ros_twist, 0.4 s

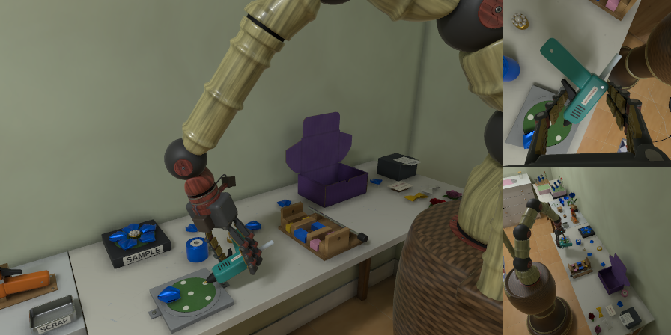R 412 360 91, -7 -33 -94, -89 -40 21, 78. Base. Camera -166 703 564, 78 -52 -35, -57 -82 -3

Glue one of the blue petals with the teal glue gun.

twist: {linear: {x: -0.005, y: -0.007, z: -0.013}, angular: {x: 0.00, y: 0.01, z: 0.05}}
gripper: {position: 0.074}
cmd_vel: {linear: {x: 0.000, y: 0.000}, angular: {z: 0.000}}
